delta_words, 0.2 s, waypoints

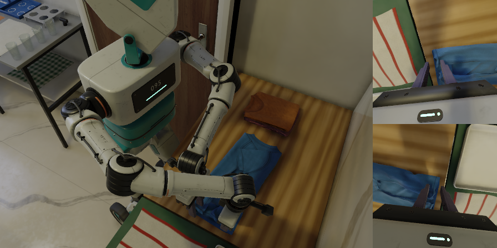R 130 954 384, -4 100 7, -52 4 -85, 37. L 28 967 437, 8 100 -6, 55 1 84, 37. Base. Camera 1013, 0 77 64, 100 1 0

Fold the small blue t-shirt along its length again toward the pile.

R down 5 tipaway 0 L left 4 up 3 away 5 tipaway 1 ccw 1 B500500500
